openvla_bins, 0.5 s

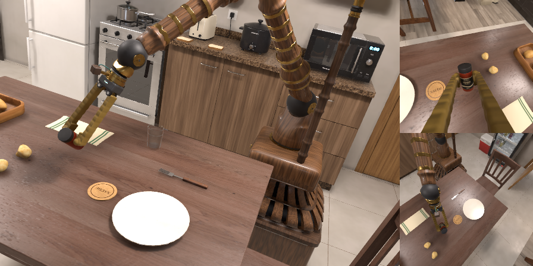R -406 4 1085, -61 79 10, -72 -60 35, 42. Camera 735, 17 -87 -46

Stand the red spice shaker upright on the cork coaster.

172 142 107 68 112 163 59
